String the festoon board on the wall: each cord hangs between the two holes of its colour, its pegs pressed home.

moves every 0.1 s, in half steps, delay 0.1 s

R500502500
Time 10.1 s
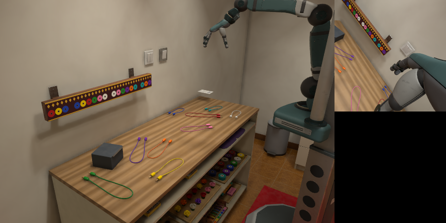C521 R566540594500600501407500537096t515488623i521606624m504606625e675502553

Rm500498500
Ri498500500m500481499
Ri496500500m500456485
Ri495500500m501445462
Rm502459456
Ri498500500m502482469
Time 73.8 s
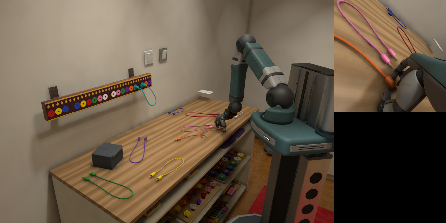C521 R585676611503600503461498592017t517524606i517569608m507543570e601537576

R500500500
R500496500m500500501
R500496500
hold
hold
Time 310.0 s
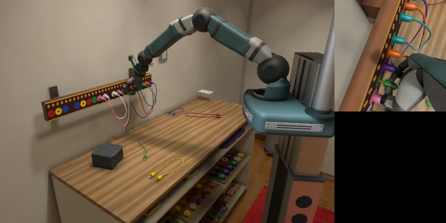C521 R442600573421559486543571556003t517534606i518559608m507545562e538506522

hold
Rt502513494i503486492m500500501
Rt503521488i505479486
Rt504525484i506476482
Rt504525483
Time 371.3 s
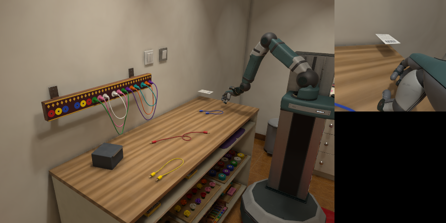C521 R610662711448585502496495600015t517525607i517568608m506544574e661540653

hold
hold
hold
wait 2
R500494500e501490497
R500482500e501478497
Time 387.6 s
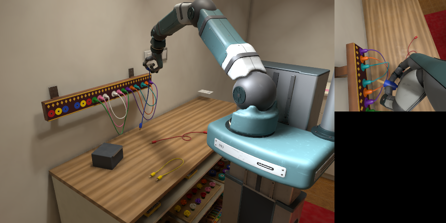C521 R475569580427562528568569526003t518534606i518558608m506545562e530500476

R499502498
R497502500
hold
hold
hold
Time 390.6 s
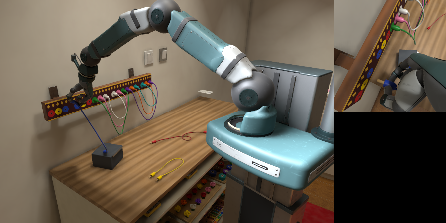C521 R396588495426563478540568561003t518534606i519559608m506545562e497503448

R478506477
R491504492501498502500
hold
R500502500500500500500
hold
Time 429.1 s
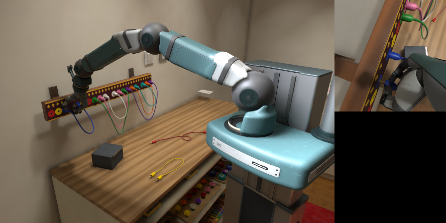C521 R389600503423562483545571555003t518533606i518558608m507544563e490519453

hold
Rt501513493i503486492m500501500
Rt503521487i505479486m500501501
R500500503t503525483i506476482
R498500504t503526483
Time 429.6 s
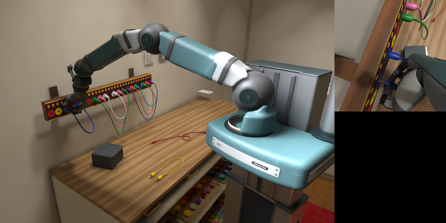C521 R388600503423562483545571555003t518534606i518558608m507545563e490519453

R497498505i506475481m500500499
R495498507
R492500509t504526482
R489500512
R487500513
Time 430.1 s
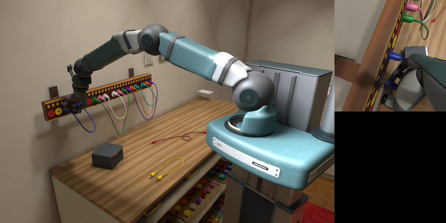C521 R388600504423562483545571554002t517535606i518559609m507545563e490520453

R487500513
R486500511
R483500514
hold
hold
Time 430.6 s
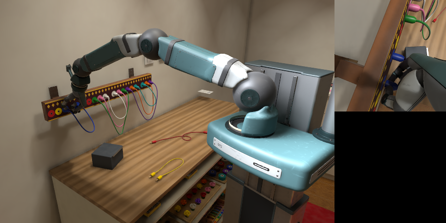C521 R387600505423562484546571554002t516535606i518559609m507545563e488524454

hold
hold
hold
hold
R493500511t505524483
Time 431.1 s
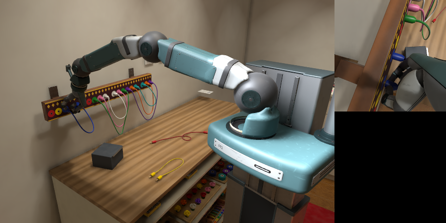C521 R387600505423562484546570554002t516535606i518559609m507545563e488526455

R499500506t503515492i504483488m500499503
R501502504t501501498i500499496m500498507
R503500503t500491500i499509499m499499507
R511500494t501490500i499511499m499500506
R519502482t501489501i499510500
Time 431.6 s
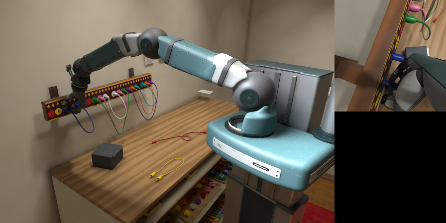C521 R387600505423562484545571554004t517533606i518561607m507543569e489522454

R527502473t500496500i499508500m500500502
R525498474500498500500t499500500i499505500m500500503
R511494478499496498500t500502500i500500501
R496488483i500497500
R493486485500496500500
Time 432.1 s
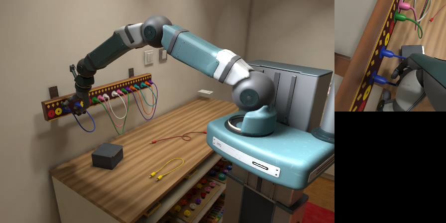C521 R392599500423562483544571555018t517525606i517572607m506544574e492513451

R494490489i500498500
R490496500
R483500511
R479502515i500498500
R477500519
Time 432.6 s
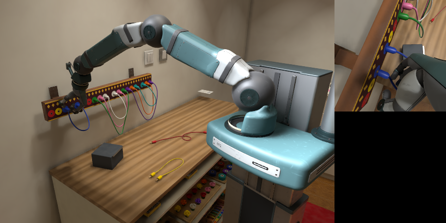C521 R389596498424562481544571556016t517526606i517569607m506544574e491515450

R475500520
R473500524501500502500
hold
R479504528i501496500
Ri501494500
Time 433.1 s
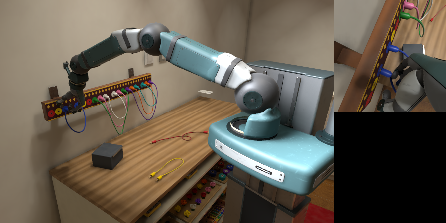C521 R388595497424563483546570555017t517526606i516572608m506544574e489520452

Ri501493500
Ri501494501
hold
R484498521i501495501
Ri501494500
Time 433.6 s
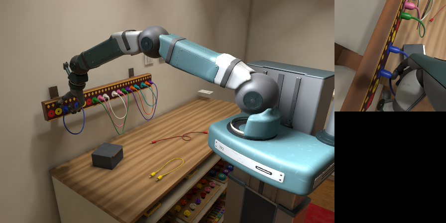C521 R387596499424563483546570555016t517525606i517570608m506544574e489522453

hold
R483500524i501494500
R483500527i501494500
R483498530499498506500
R483498530
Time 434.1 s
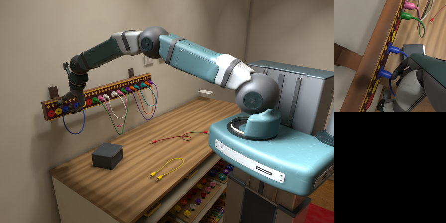C521 R387596499424563483546570555016t517526606i517569608m506544574e489522453

hold
hold
hold
Ri501495499
R491498520
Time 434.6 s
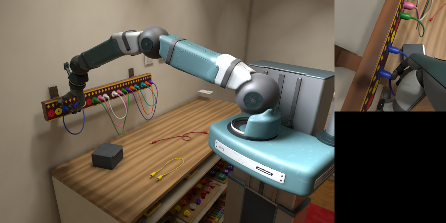C521 R387596499424563484546570554015t517526606i517569608m506544574e489522453

R509498505501494504500
R531492500
R551482512500498503500
R575472516503496500500
R598466497509486498500i500502500
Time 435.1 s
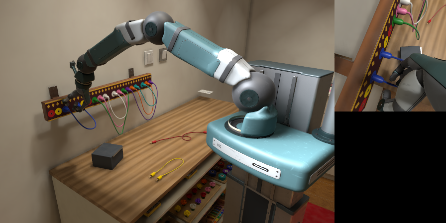C521 R397594502423562483544570556013t517526606i518564607m506544574e496506451

R610472469517470496500i499504500
R607498456525454492500
R597526464527444488500
R585544471528442487500
R578552475530442489500
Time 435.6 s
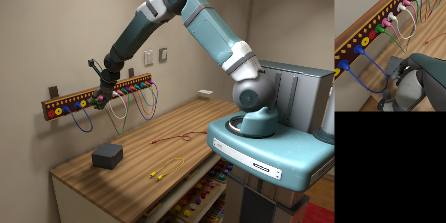C521 R422593491435570471523555581015t517525606i517568607m506544574e509489446

R576558476531442487500
R574562473531442487500
R569564467533442486500
R565564460533442486500
R562566459533444486500
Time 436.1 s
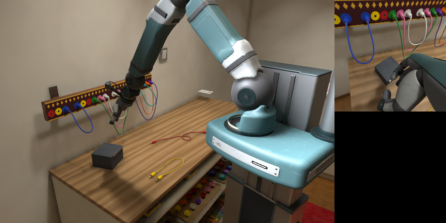C521 R442609483462586466479527594015t517525606i517568607m506544574e513486445

R559568465533444486500
R559570467534444485500
R557570466534444485500
R558568463534444485500
R558566460534446485500
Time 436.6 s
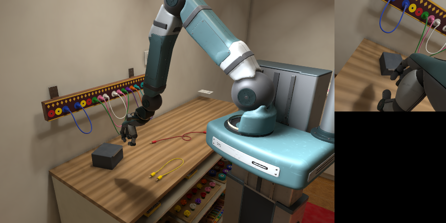C521 R459627474488598483436505577015t517525606i517568607m506544574e509490448

R561568460534448485500
R559564465530454486500
R553552470522468489500
R532528482512484495500
R511510494
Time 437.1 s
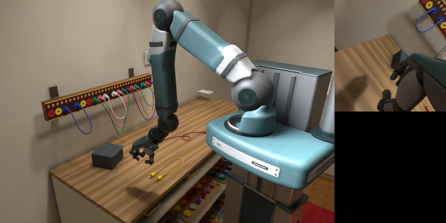C521 R475642466501600508412498547015t517525606i517568607m506544574e500502452

hold
hold
hold
hold
hold
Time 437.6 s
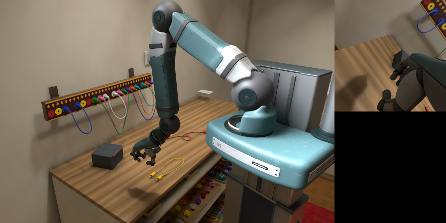C521 R475642465501600508411497546015t517525606i517568607m506544574e500503453

hold
B500500495
B500500482
R500502503 B500500463
B500500447
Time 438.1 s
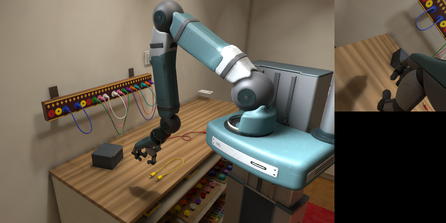C521 R477642469501600508413497549015t517525606i517568607m506544574e500503454

B500500439
R501502501 B500500439
B500500446
B500500460
B500500479
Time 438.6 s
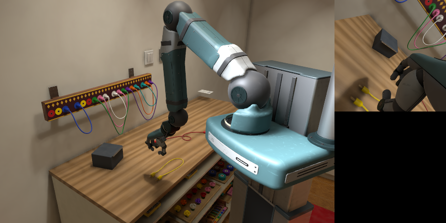C521 R488642488503600508425497566015t517525606i517568607m506544574e508503468

hold
R498502499
hold
hold
hold
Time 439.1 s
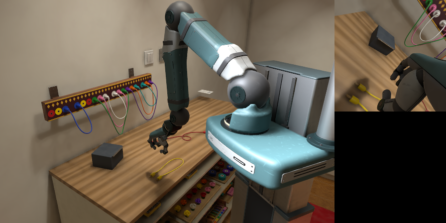C521 R489642489503600508426497568015t517525606i517568607m506544574e510503470

R503524500
R505548496501498498500
R510572493
R514586490501496496500
R513590492
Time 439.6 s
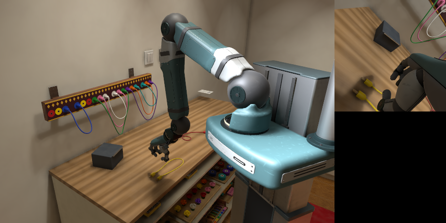C521 R491653488504600508426498567015t517525606i517568607m506544574e506512474

R509584494501498498500
R504566498
R501548498
R500526500
hold
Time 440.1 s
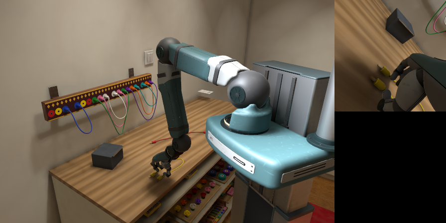C521 R492671487506599509424499565015t517525606i517568607m506544574e502532480

hold
hold
R510508514502500497500t500503499i500498499
R519518526505500496500t501510497i502491497m500500498
R513526516505498496500t500504499i501496499m500500499
R499530502501496498500t501511496i502490496m500500498
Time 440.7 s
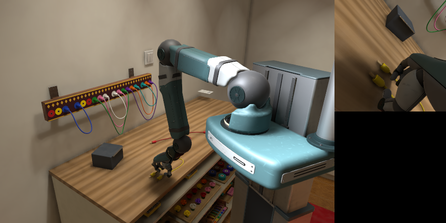C521 R494672489507599510424499566011t518529605i518565606m506544574e503535482

R489522485501492498500t500496502i499503502m500500502
R483508478500492500500m500500502
R483502478500492500500
R486502482500492500500
R491502489
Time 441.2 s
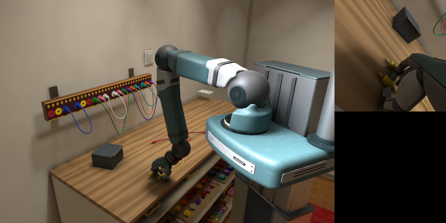C521 R492676486508599512421499561010t518529606i518565607m506544574e500539480

hold
hold
hold
hold
Rt500505500i501495500
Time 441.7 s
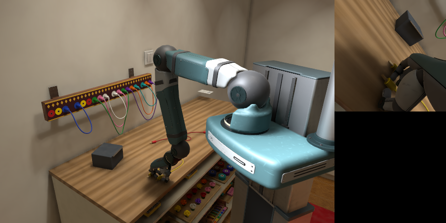C521 R491676485507599512419499559011t518528606i518565607m506544574e499539479

hold
Ri500495500
Rt500502500i500495500
R500500500t500498500i500499500
Rt500499499i501498499m500500498
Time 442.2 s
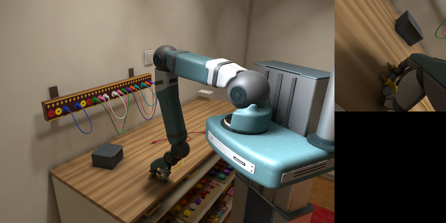C521 R491676485507599512419499559005t518532607i518560608m506544574e499539479

Rt500500498m500500497
Rt500503499i500497499m500500497
Rt500503499i500498499m500500497
Rm500500497
R500504500499504502500i500498499m500500497
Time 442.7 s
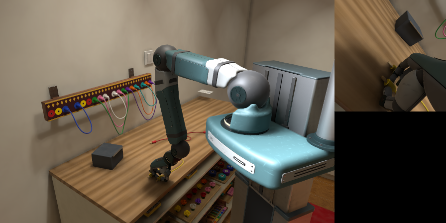C521 R491676484507599512419499559004t518532606i518559608m506544571e499538479

R500504500494512505500
R500504503487522511500m500500498
R500502503483534517500
R502504501479542522500
R503504500480544525500
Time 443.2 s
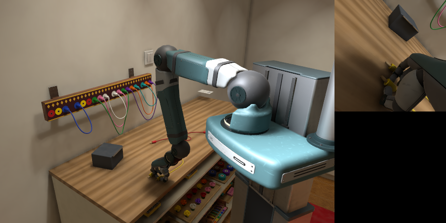C521 R491676484501600503430498571004t518533606i518560608m506544567e499539480

R503504500481544526500
R503506500484544530500
R503506500486544534500
R502506501487542535500
R503506500489540536500
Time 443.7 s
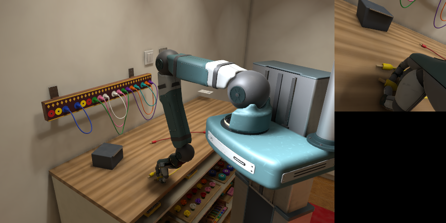C521 R490676484473596492465498594003t518533606i518560608m506544567e501544482

R503506500492536539500
R500506500497532539500
R500506500497524535500
R500506500499518526500
hold
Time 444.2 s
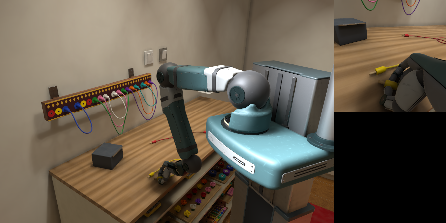C521 R489676484441580499496499600004t518533606i518560608m506544567e502556482

R502504501
R500504500500500500500
R500504500
hold
R500488500t500504499i501494498
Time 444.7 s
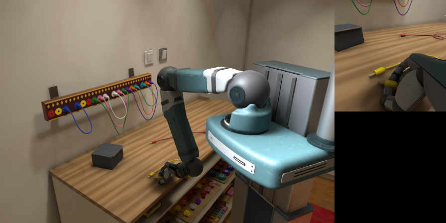C521 R489676484436577501500499600004t518533606i518560608m506544567e502559482

R500460500t501508497i502491496
R495426507496502502500t501510496i502489495m500501498
R488398514489508505500t501510495
R481380520481514509500t501511495i502489495m500500497
R474372526476518510500m500501498
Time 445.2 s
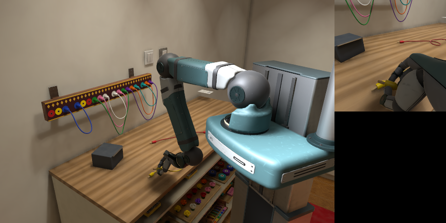C521 R488661485435576500503502600003t518533606i518558608m506544565e502542482

R472370529473520510500
R472370529473522510500
R472370529473524510500
R469368530473524510500
R470370528474522509500
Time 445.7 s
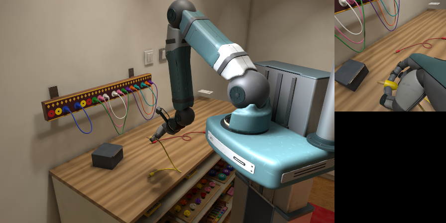C521 R480622493426568496522530593003t518533607i520558608m506545563e518490462

R473368527477522508500
R474368519481516506500
R471366506488506504500
R448390490490498503500
R410430475486494502500
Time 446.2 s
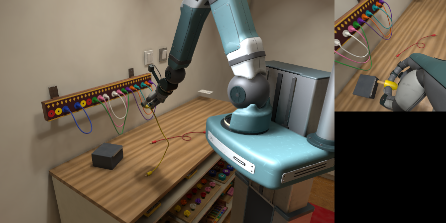C521 R473590497422563496533545583003t518533607i520558608m506545563e537471440

R380464466479496502500
R365480463476498503500
R365484463477498501500
R366482461480500500500
R364486460480502500500
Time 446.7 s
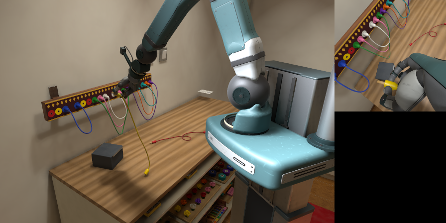C521 R443577488422560484530560575003t518533607i520558608m506545563e531472436

R362492456480506498500
R365488455481506496500
R375476462485506497500
R400462471488504499500
R434450482
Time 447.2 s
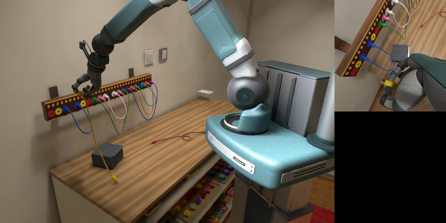C521 R408572478422558477535571562003t518533607i520558608m506545563e512481438

R466458493497500500500
R487480498
R496498502
hold
hold
